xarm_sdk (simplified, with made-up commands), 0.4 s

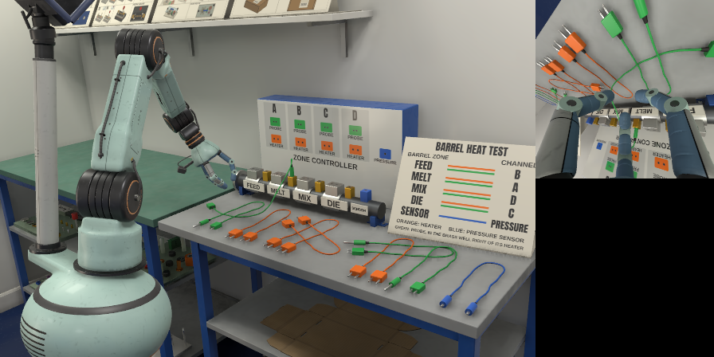R 449 138 929, 31 -41 -86, 84 54 4, 35, tips 0 -26 146, 22 13 147, -22 13 146. Base. Camera -646 -1075 1443, 70 65 -30, 67 -74 -7
arm.set_servo_cartesian([449.4, 137.6, 928.8, 177.2, 30.9, 121.4])
arm.set_gripper_position(208)
arm.move_thumb(0.0, -25.7, 146.3)
arm.move_index(22.1, 12.6, 146.7)
arm.move_middle(-21.6, 12.8, 146.5)
base.move(0.0, 0.0, 0.0)

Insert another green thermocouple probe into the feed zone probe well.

arm.set_servo_cartesian([429.6, 146.4, 922.2, 166.7, 16.3, 85.4])
arm.move_thumb(0.0, -26.5, 146.2)
arm.move_index(21.8, 12.5, 146.7)
arm.move_middle(-21.5, 12.7, 146.5)
